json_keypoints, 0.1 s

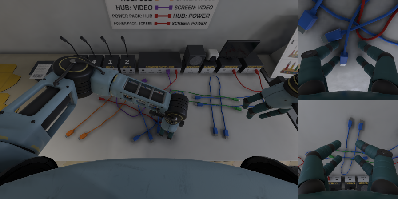R 290 -371 191, 1 0 -100, 0 100 0, 27, tips 19 -21 131, 19 22 131, -19 22 131, -19 -22 131. L 280 -88 16, 0 0 -100, 93 -37 0, 36, tips 19 26 131, 19 -26 131, -19 -26 131, -19 26 131. Base. Head 0 60. Camera 119 -2 570, 50 0 -87, 0 -100 0
{"right": {"points": [288.7, -371.1, 310.6, 289.8, -394.4, 190.5, 289.7, -347.3, 190.6], "thumb": [18.6, -21.3, 131.2], "index": [18.6, 22.0, 131.1], "middle": [-18.6, 21.9, 131.2], "ring": [-18.6, -21.7, 131.2]}, "left": {"points": [280.7, -88.4, 136.3, 306.3, -98.9, 16.3, 254.3, -78.0, 16.4], "thumb": [18.7, 25.9, 130.8], "index": [18.6, -26.3, 131.0], "middle": [-18.6, -26.4, 131.2], "ring": [-18.6, 26.4, 130.8]}, "base": [0.0, 0.0, 0.000], "head": [-0.001, 1.049]}

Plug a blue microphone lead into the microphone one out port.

{"right": {"points": [288.7, -371.2, 310.5, 289.9, -394.5, 190.5, 289.8, -347.4, 190.5], "index": [18.6, 22.3, 131.0], "middle": [-18.6, 21.8, 131.2], "ring": [-18.6, -22.1, 131.4]}, "left": {"points": [281.1, -88.3, 136.6, 306.8, -98.8, 16.5, 254.7, -77.9, 16.6], "thumb": [18.8, 26.8, 131.5], "index": [18.6, -26.1, 131.1], "middle": [-18.6, -27.0, 131.4], "ring": [-18.6, 26.9, 131.1]}, "base": [0.0, 0.2, 0.000], "head": [-0.001, 1.047]}
